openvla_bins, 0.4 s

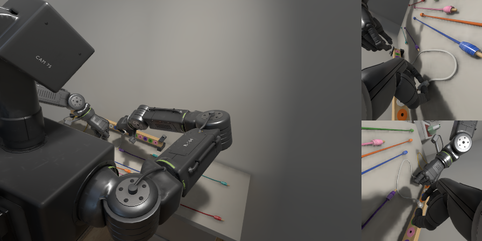R -227 58 973, 0 53 85, -91 -35 21, 10, tips 14 23 91, 14 56 91, 6 36 62, -8 34 56, -18 33 50. L -354 75 1040, -3 64 77, -93 -30 21, 2, tips 15 -27 91, 16 -47 92, 6 -37 55, -8 -35 49, -18 -35 45. Base. Camera 647, 16 -85 -50

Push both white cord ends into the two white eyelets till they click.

128 128 128 128 128 128 32 128 128 128 128 128 128 128 128 128 128 128 128 128 128 128 128 130 129 129 128 128 28 128 132 128 127 123 128 128 128 128 128 128 128 128 128 128 128 128 128
